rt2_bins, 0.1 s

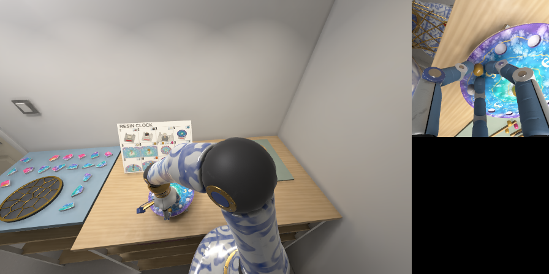R 301 272 86, 1 0 -100, 100 3 1, 21, tips 0 -20 147, 16 8 147, -16 8 147. Base. Camera 25 143 705, 77 -8 -64, -10 -99 0

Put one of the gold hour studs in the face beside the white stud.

0 128 128 128 128 128 128 208 128 128 128 128 128 128 128 128 128 128 128 128
